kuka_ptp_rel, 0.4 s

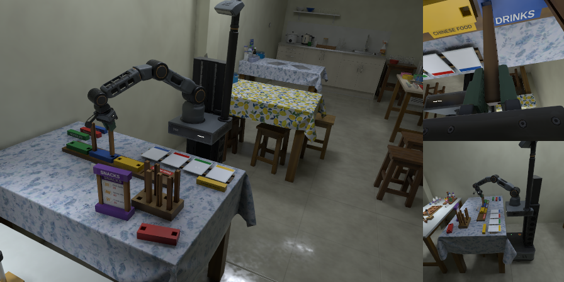R joints 22 52 61 -9 87 -20, 538 -220 217, -38 -1 -92, 1 -100 1, 17. Torso joints 553. Base. Camera 1620 806 839, -83 -36 -42, -43 90 8

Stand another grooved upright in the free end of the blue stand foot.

PTP_REL {A1 -0.10, A2 1.32, A3 0.81, A4 0.00, A5 -2.10, A6 0.41}
GRIP(0.4)
